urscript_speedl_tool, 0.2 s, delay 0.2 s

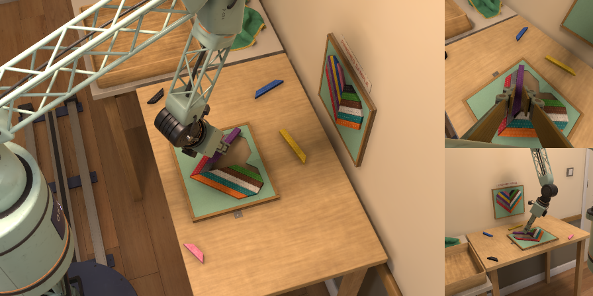R -55 1464 1041, 28 86 42, 84 -2 -54, 19. Camera 2343, -3 82 58, 100 3 0

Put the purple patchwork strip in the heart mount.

speedl(in_tool([-0.001, 0.001, 0.000, 0.01, 0.00, -0.04]), a=5)
rq_move(255)
